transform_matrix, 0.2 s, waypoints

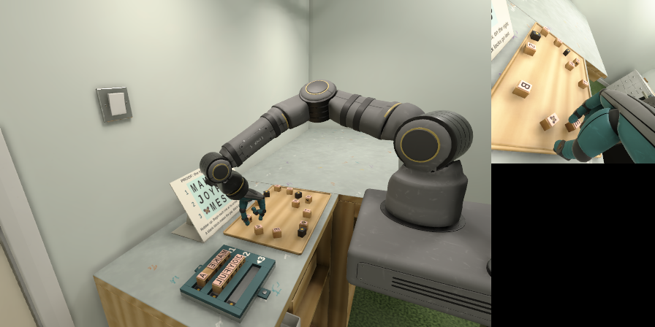R 448 35 68, 1 0 -100, -49 -87 0, 19, tips 13 17 104, 13 61 105, 5 36 62. Base. Camera 126 595 452, 49 -81 -31, -87 -49 -7
matrix: 0.874 -0.486 0.005 0.448 -0.486 -0.874 -0.004 0.035 0.006 0.001 -1.000 0.068; gripper: 0.019; thumb: 0.013 0.017 0.104; index: 0.013 0.061 0.105; middle: 0.005 0.036 0.062
base: 0.000 0.000 0.000

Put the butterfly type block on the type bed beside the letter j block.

matrix: 0.711 -0.704 0.007 0.451 -0.703 -0.711 -0.004 0.006 0.008 -0.002 -1.000 0.053; thumb: 0.012 0.017 0.104; index: 0.012 0.060 0.105; middle: 0.005 0.037 0.062
